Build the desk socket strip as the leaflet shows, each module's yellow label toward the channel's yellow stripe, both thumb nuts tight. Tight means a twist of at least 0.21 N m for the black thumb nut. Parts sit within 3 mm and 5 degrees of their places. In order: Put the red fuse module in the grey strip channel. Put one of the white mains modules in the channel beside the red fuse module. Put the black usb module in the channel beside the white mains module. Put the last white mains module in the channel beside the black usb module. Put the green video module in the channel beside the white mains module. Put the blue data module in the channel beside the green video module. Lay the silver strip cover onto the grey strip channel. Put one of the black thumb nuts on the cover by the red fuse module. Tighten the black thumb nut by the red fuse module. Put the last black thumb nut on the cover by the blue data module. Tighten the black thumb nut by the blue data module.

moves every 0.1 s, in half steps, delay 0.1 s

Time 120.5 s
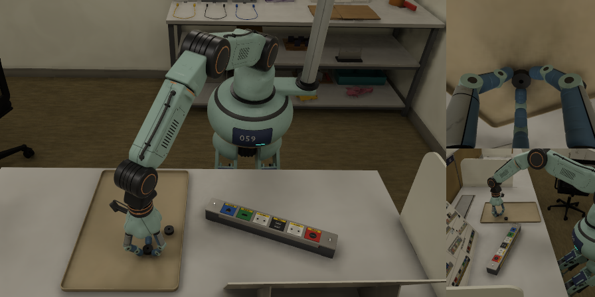C538 R455707408500600500584500554025t500481647i519511647m481511647e491596470

Rt500504498i496498498m504497498
Rt500507496i491495495m508495495
Rt500511494i487492493m512493493
hold
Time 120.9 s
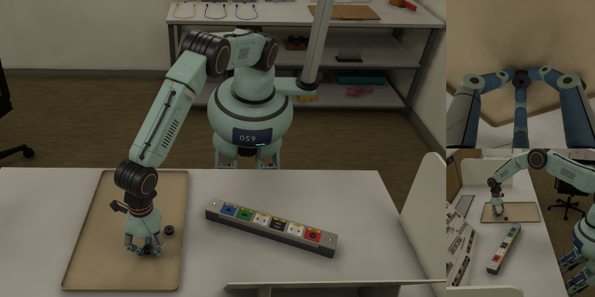C538 R455707408500600500584500554022t500483646i517510646m483510646e491596471

hold
R500478500t500509496
R506454500500498500500
R525430500500494500500
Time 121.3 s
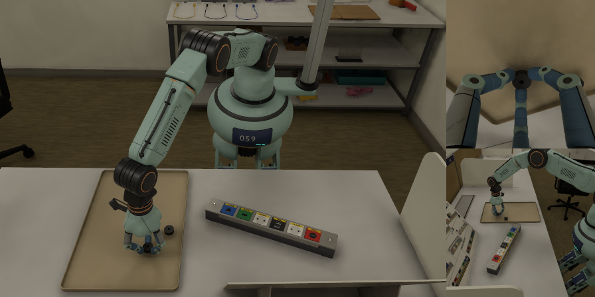C538 R455702408500600500584500554022t500483646i517510646m483511646e492593471

R547420502500488500500
R578430504500482500500
R604450504502480499500
R618474506502478499500
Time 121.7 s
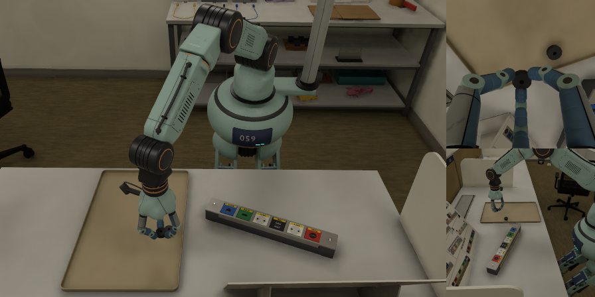C538 R468688408500600499578501562022t500483646i517510646m483511646e499582474

R621490504500474500500
R627496506500472500500
R625498505500472498500
R625498505500472498500
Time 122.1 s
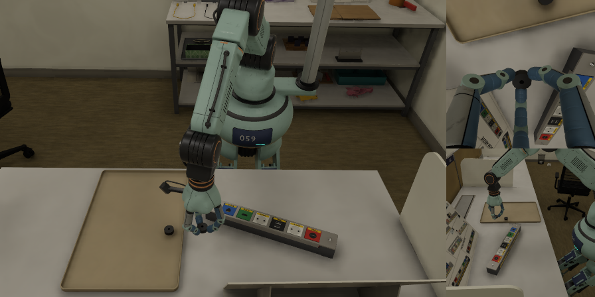C538 R498686410500600499563501578022t500483646i517510646m483511646e516570477

R625498505502470499500
R623498505502470499500
R627498504500470498500
R627498506500472500500
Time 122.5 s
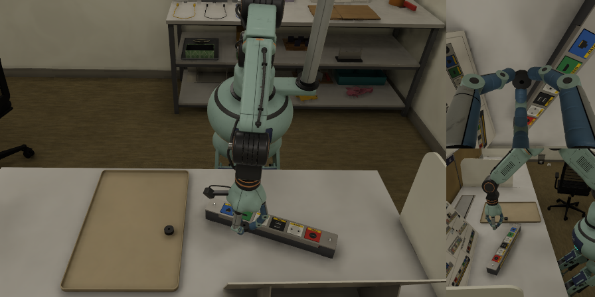C538 R522685411500600500546500589022t500483646i517510646m483511646e525568478

R624498507500474500500
R625498505500474498500
R625498505500474498500
R621500504500476498500
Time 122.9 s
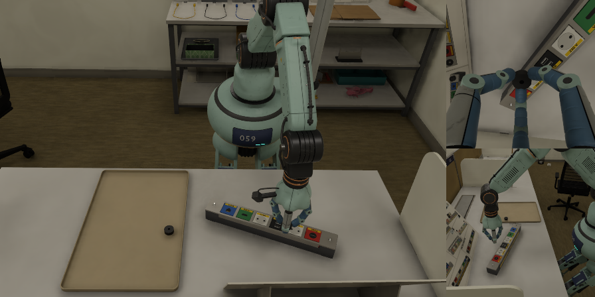C538 R549685412499600500527500596022t500483646i517510646m483511646e537567478

R618502506500480498500
R598508505500484498500i487494494m511492494
R578514504499488498500
R551520503
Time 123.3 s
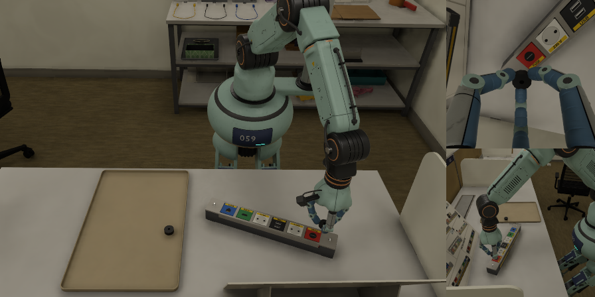C538 R572686413500600500513500599022t500483646i517510646m483510646e549570478

R531520502500498500500
R512514501
hold
hold
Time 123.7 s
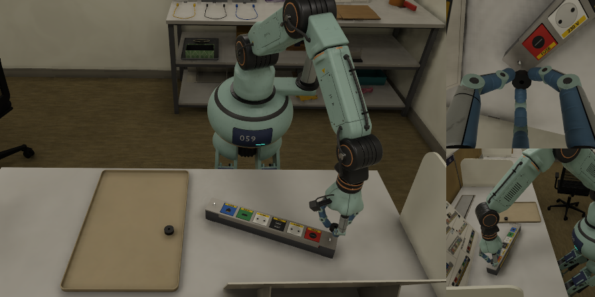C538 R578690414500600500511500599022t500483646i517511646m482510646e553573477

R500500500
Ri488492493m512493494
R499504498
R497508497
R497512497
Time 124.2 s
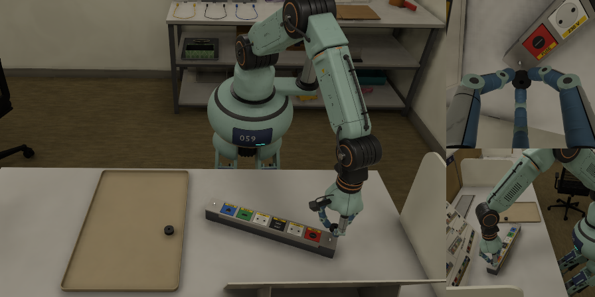C538 R578690414500600500511500599022t500483646i517510646m483510646e553573477

R497512497
R497510497501500502500
R497510497
R497510497
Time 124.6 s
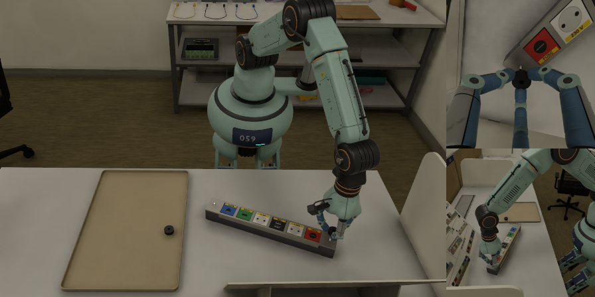C538 R577692413499600500511500599022t500483646i517510646m483510646e553575475

R497510497
R499512498
R500512498
R500512500
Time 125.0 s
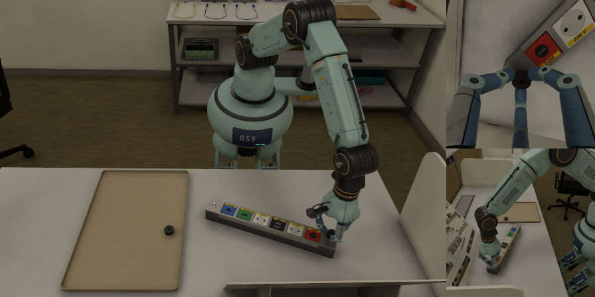C538 R576695412499600501511499599022t500483646i517510646m483510646e553577474

R500510500
R500500500
hold
hold
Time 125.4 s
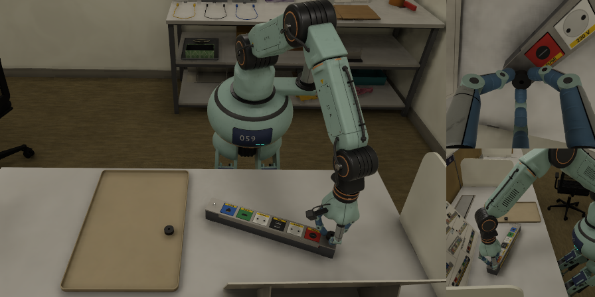C538 R576696412499600501511500599022t500483646i517510646m483510646e553577474

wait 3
R500500500500544500500
R500500500500588500500t500511495i485492493m515492493
R498502500500604500500t500512495m515491492
R498502501500608498500i484492492
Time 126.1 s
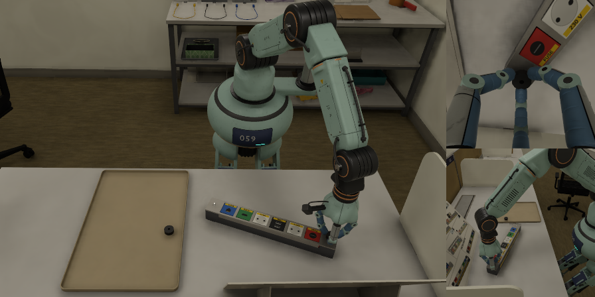C538 R576696412499600501542500591022t500483646i517509646m483511646e553577474

R498500501500606498500
R500500502500606500500
R500502502500606500500
R500502502500606498500
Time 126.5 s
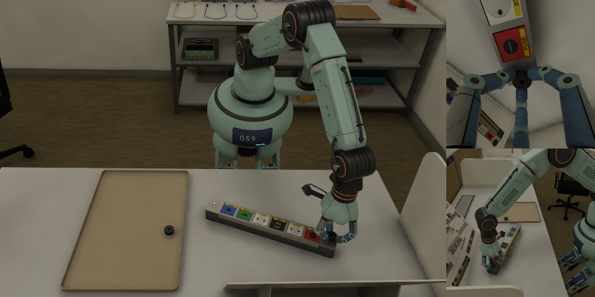C538 R576696413500600501594500533021t500483646i518509646m484511646e553577474

R500502502500608498500
R500502502500606498500
R501502502500606500500
R502502500500606500500i483493492m514489492
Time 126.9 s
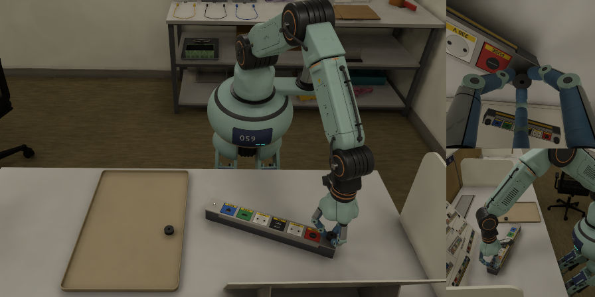C538 R576696413501600501590499456021t500483646i518509646m484511646e552576474

R502502500500606498500
R502502500500606498500
R502502500500606500500
R502502500500606500500
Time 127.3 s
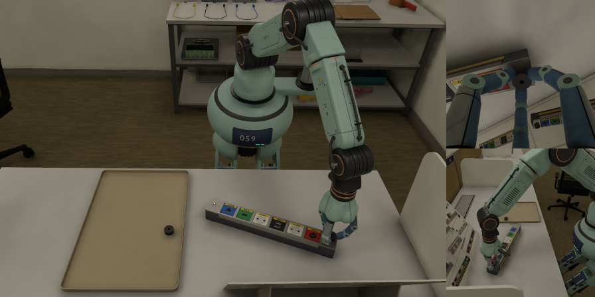C538 R576696413501600500521499402021t500483646i517510646m483511646e553576475

R502502500499608498500
R502502499499606498500
R500502498500606500500
R500502498500606500500
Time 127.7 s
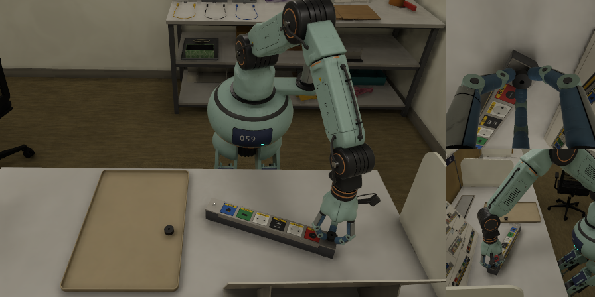C538 R577696413501600498453499412021t500483646i517510646m483510646e553576475

R500502498500608500500
R500502498500608500500
R500502498500604500500
R500502498498606500500
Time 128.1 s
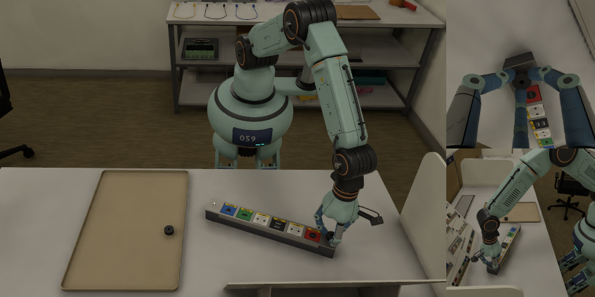C538 R577696413499600499404499472021t500483646i517510646m483510646e553576475

R500502498498606500500
R499502498500608500500t500509496i487494494m511492494
R499502498500608500500t500503499i496498499m504497499
R498502500500596500500t500499500i501500500m499500500
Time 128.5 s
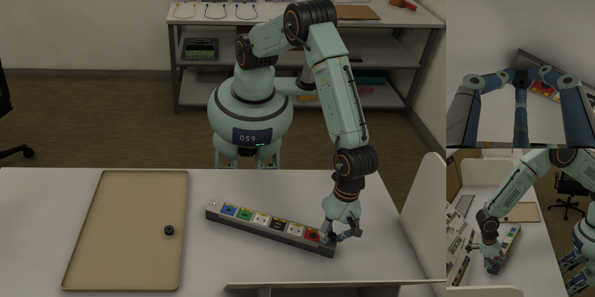C538 R577696413499600499413499549022t500483646i517510646m483510646e554577474

R498502500500540498500t500497500i503502500m497501500
R498502501500480498500t500495500i504503500m496502500
R500502502500432498500
R500500502500402498500i500501500m499501500
